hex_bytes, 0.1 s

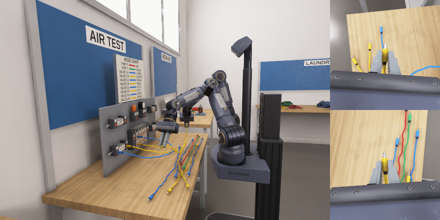R 169 350 1568, 5 82 57, 100 0 -8, 12. L -20 306 951, -28 82 -50, -87 0 49, 12. Base. Camera 511, 0 14 99, 100 3 0

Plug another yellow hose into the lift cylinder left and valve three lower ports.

80579473187E7FB74BFFF88385073E77F7FF8B8FFF800800800
